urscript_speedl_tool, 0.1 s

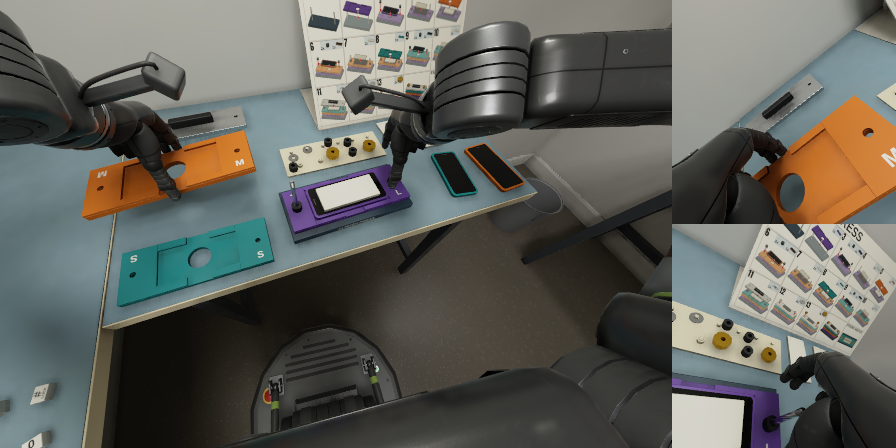R 117 302 305, -1 100 1, 7 -1 100, 82, tips 15 -2 125, 24 95 126, 7 95 125, -10 40 66, -21 39 59. L -253 282 254, 0 100 0, 36 0 -93, 89, tips 16 6 125, 24 -98 125, 6 -99 125, -10 -43 56, -22 -42 51. Base. Camera 402, 4 87 49, 100 -5 0

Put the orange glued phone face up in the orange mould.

speedl(in_tool([-0.183, 0.094, 0.021, 0.00, 0.04, 0.71]), a=5) # right
rq_move(40) # right
set_thumb([0.000, 0.000, 0.000]) # right
set_index([0.000, 0.000, 0.000]) # right
set_middle([0.000, 0.000, 0.000]) # right
set_ring([0.000, 0.000, 0.000]) # right
set_little([0.000, 0.000, 0.000]) # right
speedl(in_tool([0.219, 0.079, -0.047, 0.00, 0.00, 0.00]), a=5) # left
rq_move(57) # left
set_thumb([0.000, 0.000, 0.000]) # left
set_index([0.000, 0.000, 0.000]) # left
set_middle([0.000, 0.000, 0.000]) # left
set_ring([0.000, 0.000, 0.000]) # left
set_little([0.000, 0.000, 0.000]) # left
set_base([0.000, 0.000, 0.00])
